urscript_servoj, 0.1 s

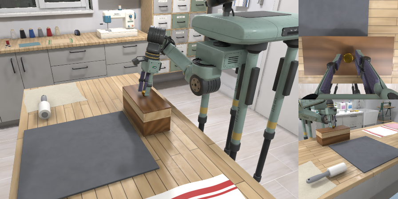R joints 85 105 -48 136 -59 100 60, 514 -50 150, 22 0 -98, 0 -100 1, 39. Torso joints 619. Base. Camera 871 841 585, -35 -82 -45, -92 39 0
servoj([1.4896, 1.8269, -0.8344, 2.3762, -1.0364, 1.7409, 1.0453])
rq_move(172)
set_torso([0.619])
set_base([0.000, 0.000, 0.0000])

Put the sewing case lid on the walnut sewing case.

servoj([1.4911, 1.8619, -0.7697, 2.3265, -0.9738, 1.7781, 1.0372])
rq_move(105)
